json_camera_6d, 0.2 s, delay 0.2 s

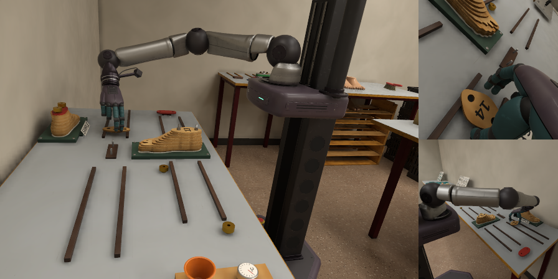R -329 -56 1032, -9 93 36, 38 37 -85, 64, tips 15 8 124, 23 87 125, 6 86 125, -10 40 66, -22 39 60. Base. Camera 378, 10 -93 -35
{"arm": {"position": [-0.329, -0.056, 1.032], "rotation": [0.921, -0.056, 0.385, 0.378, 0.365, -0.851], "gripper": 0.064, "thumb": [0.015, 0.008, 0.124], "index": [0.023, 0.087, 0.125], "middle": [0.006, 0.086, 0.125], "ring": [-0.010, 0.040, 0.066], "little": [-0.022, 0.039, 0.060]}, "base": [0.000, 0.000, 0.000]}

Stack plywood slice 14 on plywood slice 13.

{"arm": {"position": [-0.330, -0.042, 1.038], "rotation": [0.918, -0.059, 0.392, 0.386, 0.365, -0.847], "gripper": 0.051, "thumb": [0.015, 0.014, 0.124], "index": [0.023, 0.080, 0.125], "middle": [0.006, 0.078, 0.125], "ring": [-0.010, 0.040, 0.066], "little": [-0.021, 0.039, 0.060]}, "base": [0.000, 0.000, 0.000]}
